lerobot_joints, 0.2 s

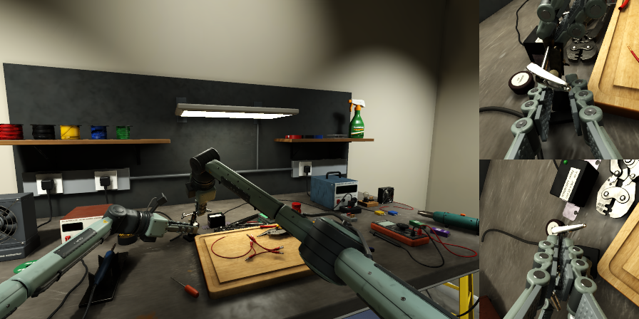R joints 84 14 -55 54 -139 79 109, 855 -126 95, 65 -3 -76, -74 -23 -63, 3. L joints 79 2 -57 27 -68 49 -63, 852 -91 36, 42 -82 -39, -89 -46 1, 18. Torso joints 270. Camera 155 -30 343, 94 -32 -11, -32 -95 0
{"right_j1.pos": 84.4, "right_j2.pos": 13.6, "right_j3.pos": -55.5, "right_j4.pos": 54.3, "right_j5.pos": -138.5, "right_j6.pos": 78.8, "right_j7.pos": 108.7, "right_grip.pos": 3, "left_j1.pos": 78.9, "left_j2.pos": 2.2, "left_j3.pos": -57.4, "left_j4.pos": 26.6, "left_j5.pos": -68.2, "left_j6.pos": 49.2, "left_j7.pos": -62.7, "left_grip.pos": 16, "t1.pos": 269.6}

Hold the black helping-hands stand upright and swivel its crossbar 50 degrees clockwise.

{"right_j1.pos": 85.1, "right_j2.pos": 11.9, "right_j3.pos": -56.8, "right_j4.pos": 53.4, "right_j5.pos": -141.8, "right_j6.pos": 81.3, "right_j7.pos": 115.6, "right_grip.pos": 0, "left_j1.pos": 78.9, "left_j2.pos": 2.2, "left_j3.pos": -57.5, "left_j4.pos": 26.7, "left_j5.pos": -68.2, "left_j6.pos": 49.3, "left_j7.pos": -62.5, "left_grip.pos": 0, "t1.pos": 269.5}
